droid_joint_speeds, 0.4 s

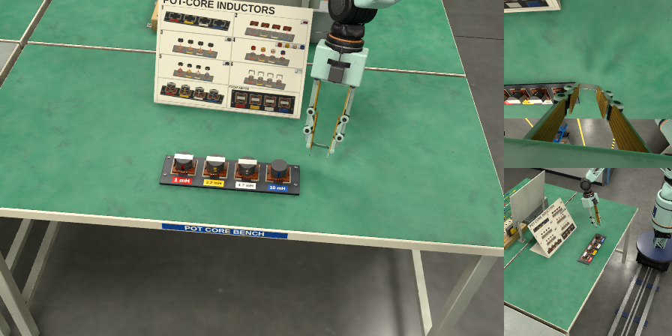R joints -26 45 93 22 54 42, 684 429 86, -30 20 -93, -52 -85 -1, 46. Torso joints 53. Base. Camera -243 921 1065, 65 -22 -73, -27 -96 5

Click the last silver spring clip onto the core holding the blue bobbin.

[-0.34, -0.20, 0.21, -0.72, -0.47, 0.70, 0.82, 0.000, 0.000, 0.000, 0.000]
